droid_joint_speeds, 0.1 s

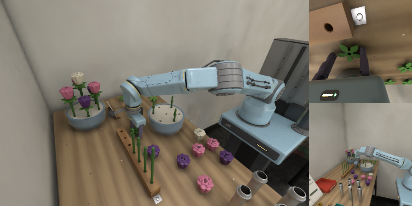R joints -6 68 -59 70 36 82 102, 671 -225 18, 5 0 -100, 3 -100 0, 63. Torso joints 502. Base. Camera 870 260 482, -45 -71 -54, -85 52 3

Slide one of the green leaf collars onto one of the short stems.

[0.00, 0.01, 0.01, 0.00, 0.01, -0.01, 0.00, 0.33, 0.000, 0.000, 0.000, 0.00]
